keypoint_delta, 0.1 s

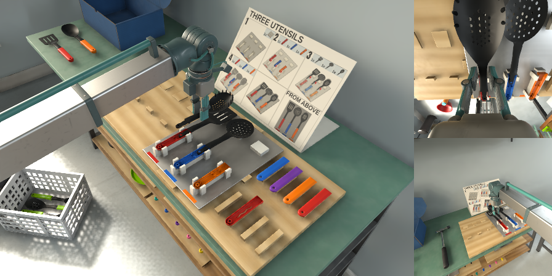R -19 671 769, 0 100 0, 63 0 -78, 23. Base. Camera 776, 0 71 70, 100 0 0

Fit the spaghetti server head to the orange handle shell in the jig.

R548500449515500482485500518 B500500500
